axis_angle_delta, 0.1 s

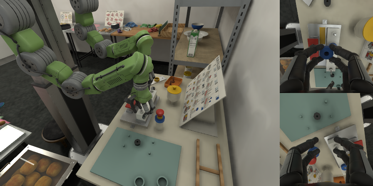R 503 -94 147, 0 0 -100, -93 38 0, 40, tips 18 -28 147, 18 28 147, -18 27 146, -18 -27 146. L 450 109 167, 1 1 -100, 100 0 1, 13, tips 19 15 145, 18 -14 145, -18 -13 145, -18 14 145. Camera 683 -530 633, -31 72 -62, 93 35 -5

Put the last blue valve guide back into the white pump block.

right position: 0.4 -5.1 -3.2; rotation: 0.00 0.00 1.00 16.5; gripper: 4.0; thumb: 0.0 0.0 0.0; index: 0.0 0.0 0.0; middle: 0.0 0.1 0.0; ring: 0.0 -0.1 0.0
left position: 1.3 -5.7 -0.2; rotation: -0.73 0.68 0.01 0.6; gripper: 0.0; thumb: 0.0 -0.8 -0.3; index: 0.0 1.3 -0.5; middle: 0.0 1.1 -0.4; ring: 0.0 -1.3 -0.5
